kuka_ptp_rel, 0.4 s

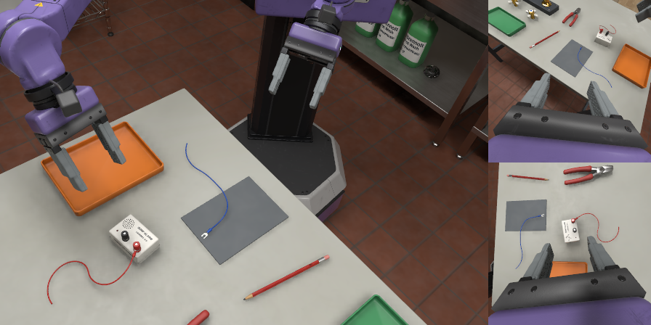R joints 110 46 61 40 111 90 -87, 674 -424 160, 35 40 -85, 75 -66 0, 64. L joints 140 3 59 113 54 52 89, 479 -100 158, 71 -33 -62, -42 -91 0, 70. Torso joints 649. Camera 1131 -243 758, -63 6 -78, 1 100 7

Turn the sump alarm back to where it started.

END
